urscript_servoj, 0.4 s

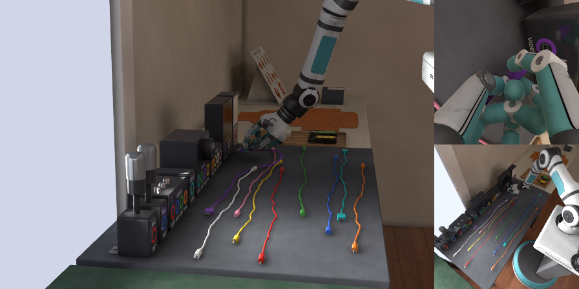R joints 36 67 91 -60 -28 100, 656 -314 36, 68 0 -73, 23 -95 21, 19, tips 0 13 125, 18 -10 145, 9 19 146, 15 -10 105, 22 8 81. Torso joints 813. Base. Camera 361 1780 519, 19 -96 -21, -98 -19 0
servoj([0.6369, 1.1671, 1.5929, -1.0433, -0.4895, 1.7412])
rq_move(225)
set_thumb([0.000, 0.013, 0.125])
set_index([0.018, -0.010, 0.145])
set_middle([0.009, 0.019, 0.146])
set_ring([0.015, -0.010, 0.105])
set_little([0.022, 0.008, 0.081])
set_torso([0.813])
set_base([0.000, 0.000, 0.0000])

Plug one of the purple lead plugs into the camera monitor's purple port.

servoj([0.6276, 1.1704, 1.5824, -1.0191, -0.4779, 1.7432])
rq_move(216)
set_thumb([0.000, 0.028, 0.102])
set_index([0.010, 0.003, 0.139])
set_middle([0.010, 0.004, 0.140])
set_ring([0.012, -0.018, 0.094])
set_little([0.020, 0.006, 0.093])
